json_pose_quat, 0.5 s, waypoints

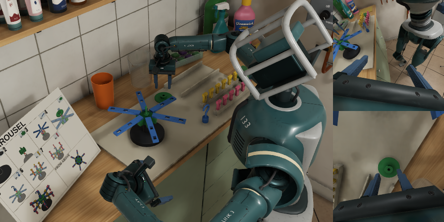R 489 -440 89, -1 -1 -100, 99 15 -1, 46. L 348 173 185, -37 -71 -59, -65 66 -38, 110. Base. Camera 138 927 1091, 19 -75 -63, -97 -24 0
{"right": {"position": [0.489, -0.440, 0.089], "rotation": [0.002, -0.651, -0.759, 0.006], "gripper": 0.046}, "left": {"position": [0.348, 0.173, 0.185], "rotation": [0.316, 0.264, -0.853, 0.320], "gripper": 0.110}, "base": [0.000, 0.000, 0.000]}

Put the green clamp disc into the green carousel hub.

{"right": {"position": [0.488, -0.452, 0.050], "rotation": [-0.001, -0.640, -0.768, 0.003]}}
